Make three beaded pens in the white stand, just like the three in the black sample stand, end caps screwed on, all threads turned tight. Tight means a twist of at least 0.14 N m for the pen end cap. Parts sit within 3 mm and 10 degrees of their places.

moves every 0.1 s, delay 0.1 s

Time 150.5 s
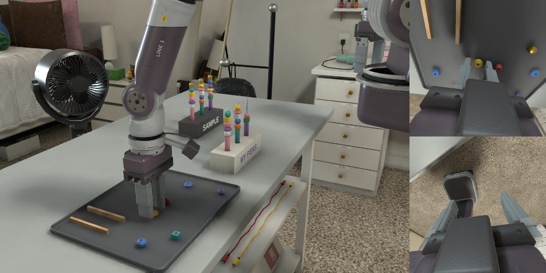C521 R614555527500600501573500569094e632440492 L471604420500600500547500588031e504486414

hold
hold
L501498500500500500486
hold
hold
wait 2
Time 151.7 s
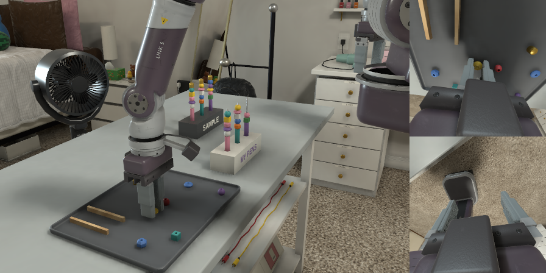C521 R614555527500600501573500569094e632440492 L472602421500600500547500588019e506482415

L519469528
L524469536
L525469537
L525470537
L525470537
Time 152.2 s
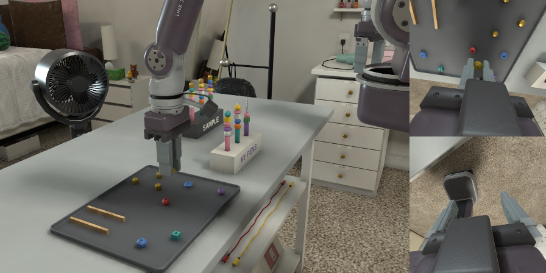C521 R615555527500600501573500569094e632440492 L482585437499600500547501588019e518466426

L525470538
L524470537
L525470538
L525471539
L526476540
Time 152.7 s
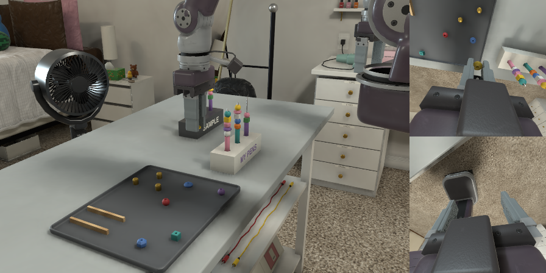C521 R615555527500600501573500569094e632440492 L496569458499600500547501588019e532455434

L528482542
L529489544
L529495544
L528499545
L529500545
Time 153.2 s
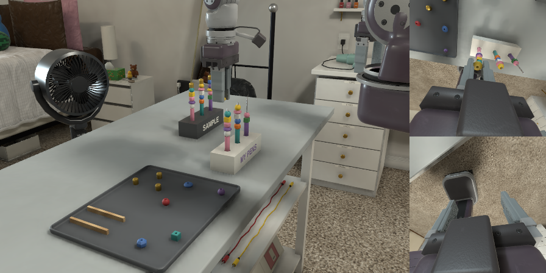C521 R615555527500600501573500569094e632440492 L511562482499600500547501588019e542455446

L528500543
L525500539
L519501529
L513500519501501500500
L506499509
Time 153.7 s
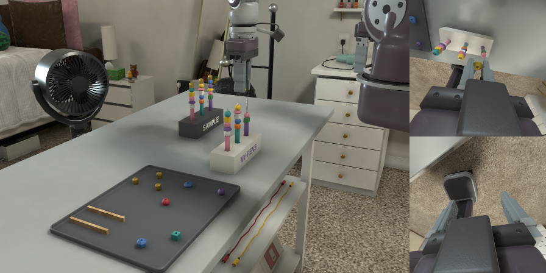C521 R615555527500600501573500569094e632440492 L524562502500600500547500588019e549459455

hold
L500500499
hold
hold
hold
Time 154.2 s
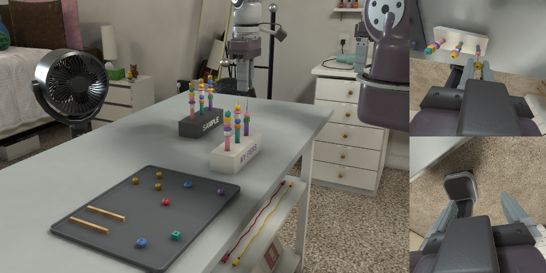C521 R615555527500600501573500569094e632440492 L525562503500600500548500588019e549460456

hold
L500499498
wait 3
L501501499
L502502499
L502503499
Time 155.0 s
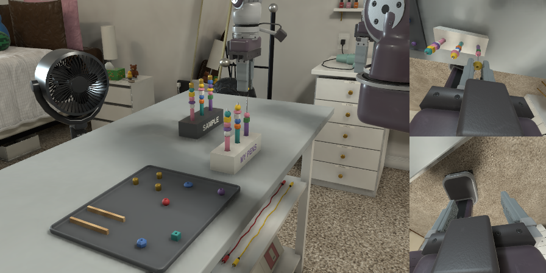C521 R615555527500600501573500569094e632440492 L525563503500600500548500588019e549460456

L502504499
L503504499
L503504498
L502504498
L501504499
